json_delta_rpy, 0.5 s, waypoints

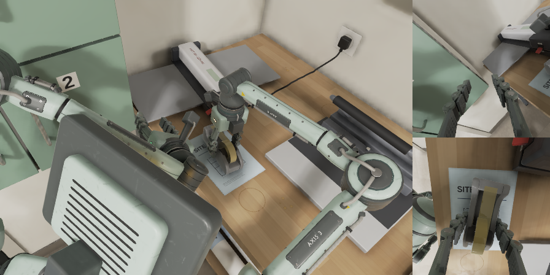R 543 -177 44, 2 1 -100, 57 -82 0, 57. L 469 2 191, 80 51 -33, 33 -82 -46, 50. Camera -13 -173 724, 65 6 -76, 15 -99 6

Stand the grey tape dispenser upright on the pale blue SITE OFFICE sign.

{"right": {"position": {"x": 0.6, "y": -0.3, "z": -9.2}, "rotation": {"roll": 0.1, "pitch": -0.1, "yaw": -0.1}, "grip": 0.41}, "left": {"position": {"x": -0.2, "y": 0.1, "z": 0.2}}}
